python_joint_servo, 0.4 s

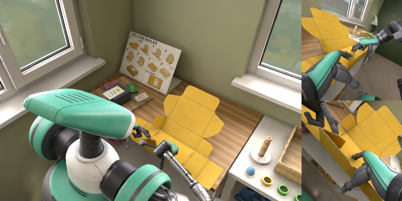R joints 49 38 -74 120 21 -77 61, 408 -25 819, -3 -1 -100, 96 28 -4, 96, tips 15 -12 123, 24 104 125, 7 106 125, -10 40 67, -21 39 60. L joints 3 46 -15 103 111 -58 -21, 376 128 847, -37 -74 -57, -83 53 -14, 96, tips 15 12 123, 24 -108 123, 6 -107 125, -10 -40 66, -21 -39 60. Torso joints 266. Base. Camera -213 -441 1886, 57 47 -67, 63 -78 -1
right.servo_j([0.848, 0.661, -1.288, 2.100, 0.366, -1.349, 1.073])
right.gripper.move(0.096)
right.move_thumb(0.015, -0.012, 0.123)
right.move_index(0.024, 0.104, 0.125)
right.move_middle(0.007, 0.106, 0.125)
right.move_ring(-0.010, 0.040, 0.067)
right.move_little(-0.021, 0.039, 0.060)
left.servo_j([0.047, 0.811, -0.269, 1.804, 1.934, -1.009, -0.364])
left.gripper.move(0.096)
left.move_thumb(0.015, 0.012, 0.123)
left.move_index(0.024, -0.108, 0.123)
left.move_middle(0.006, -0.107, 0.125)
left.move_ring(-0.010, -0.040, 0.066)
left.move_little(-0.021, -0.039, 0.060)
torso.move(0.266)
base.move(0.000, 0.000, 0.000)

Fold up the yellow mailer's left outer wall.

right.servo_j([0.846, 0.657, -1.290, 2.081, 0.398, -1.350, 1.063])
right.gripper.move(0.086)
right.move_index(0.024, 0.106, 0.124)
right.move_middle(0.006, 0.090, 0.127)
right.move_ring(-0.010, 0.040, 0.066)
left.servo_j([0.042, 0.830, -0.207, 1.747, 1.983, -1.045, -0.392])
left.move_index(0.024, -0.106, 0.124)
left.move_middle(0.006, -0.106, 0.125)
